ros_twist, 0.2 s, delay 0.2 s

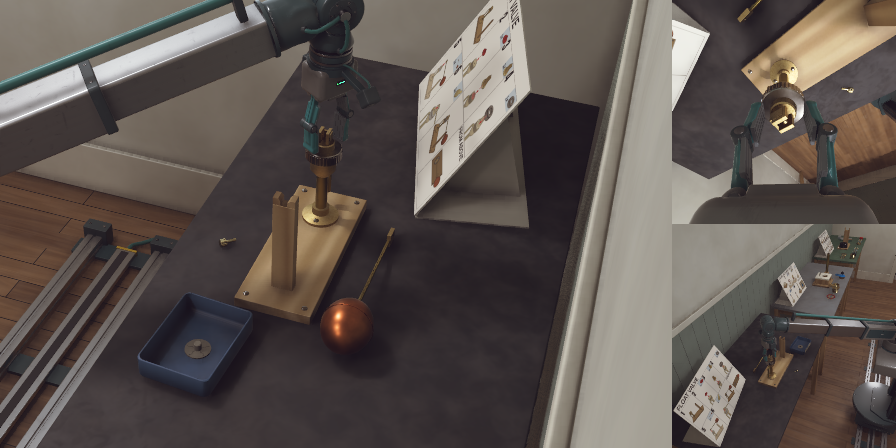R 733 543 178, 0 0 -100, -54 -84 0, 46. Camera 1102 -753 1092, -20 75 -63, 95 30 5

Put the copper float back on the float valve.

twist: {linear: {x: 0.126, y: -0.125, z: -0.019}, angular: {x: -0.01, y: 0.06, z: 1.51}}
gripper: {position: 0.029}
